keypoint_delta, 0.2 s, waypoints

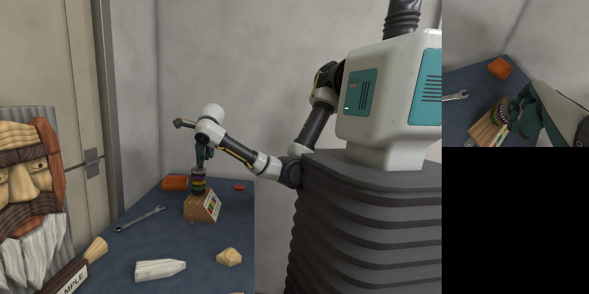R -72 257 763, -6 100 -2, -18 1 98, 6, tips 17 32 107, 18 62 108, 7 44 74, -10 40 66, -21 39 60. Base. Camera 1275, 1 23 97, 100 -4 0

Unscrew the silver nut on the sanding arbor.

R494500502523500511501500489t501503497i501494497m500500498r500500498l500500498 B500500500
